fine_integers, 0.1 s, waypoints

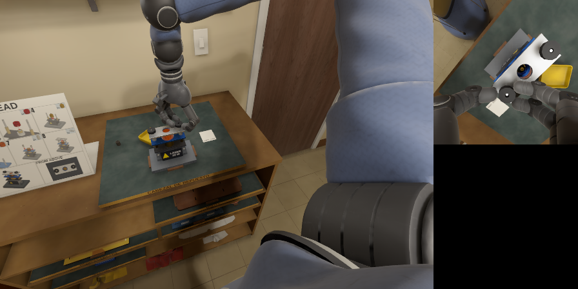R 626 -243 164, 3 1 -100, 92 40 3, 24, tips 0 -25 158, 15 21 159, -15 21 160. Base. Camera 123 -53 587, 58 -41 -70, -57 -82 0
62556,-24325,16420,17068,26124,361,2358,0,-2488,15825,1517,2145,15925,-1517,2095,15951,0,0,0

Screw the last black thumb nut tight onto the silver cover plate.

62605,-24290,16429,8932,29998,290,2597,0,-2525,15822,1517,2327,15921,-1517,2382,15950,-7,-9,-9
